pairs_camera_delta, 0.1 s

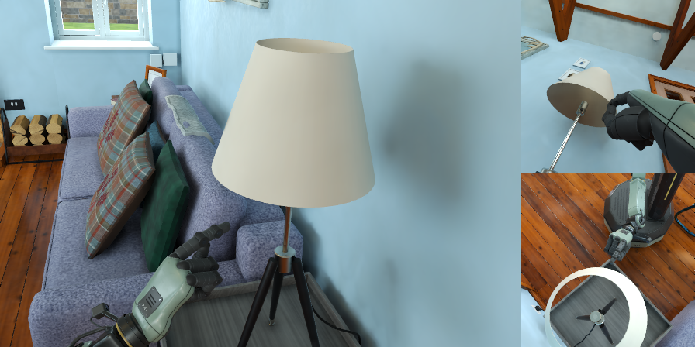R -75 169 783, 74 -10 66, 28 -86 -44, 0, tips 41 93 113, 37 131 146, 7 48 77, -13 45 71. Camera 1462, 5 -91 -42

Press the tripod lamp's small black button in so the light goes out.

position x=-6 y=+5 z=-11 rotation rx=+0.2 ry=+0.2 rz=-0.1 thumb thumb_x=+1 thumb_y=+0 thumb_z=+0 index index_x=+0 index_y=+0 index_z=-1 middle middle_x=+0 middle_y=+0 middle_z=+1 ring ring_x=+0 ring_y=+0 ring_z=+1
